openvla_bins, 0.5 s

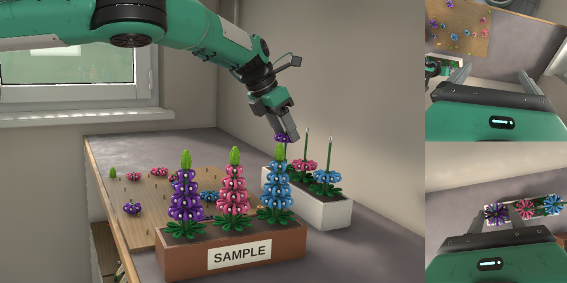R 173 -18 932, 47 81 35, 36 19 -91, 55. L -127 -343 1043, -2 97 25, -39 -24 89, 110. Base. Camera 358, 2 -97 -25

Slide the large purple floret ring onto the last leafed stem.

127 153 134 128 128 128 163 128 128 128 128 128 128 255 128 128 128
